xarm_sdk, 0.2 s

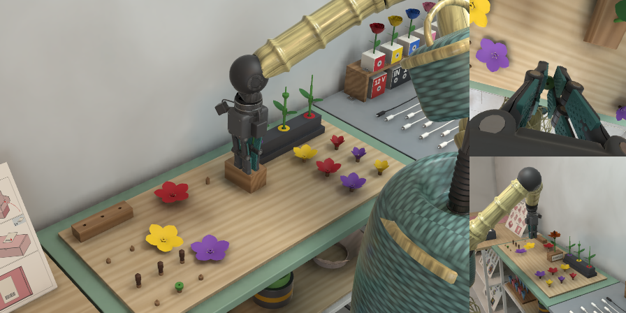R 604 -55 184, 0 2 -100, -7 -100 -2, 12. Base. Camera -335 905 1126, 59 -58 -57, -70 -72 0
arm.set_servo_cartesian([604.2, -54.9, 183.8, -179.0, 0.2, -3.9])
arm.set_gripper_position(88)
base.move(0.0, 0.0, 0.0)

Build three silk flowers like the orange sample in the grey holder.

arm.set_servo_cartesian([622.2, -101.7, 207.8, -179.5, 0.1, -4.0])
arm.set_gripper_position(55)
base.move(0.1, 0.0, 0.0)
